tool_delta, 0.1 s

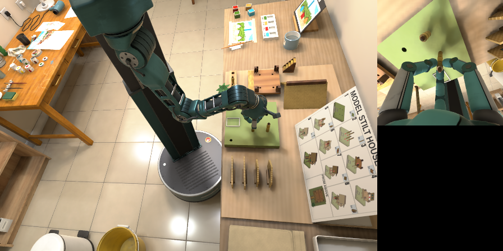R 111 858 521, 0 100 0, -92 0 -38, 14, tips 0 -16 152, 13 7 152, -13 8 152. Base. Camera 975, -17 83 53, 98 20 0

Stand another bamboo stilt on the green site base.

R476489464500499492516t500493500i508505501m493504501 B500500500
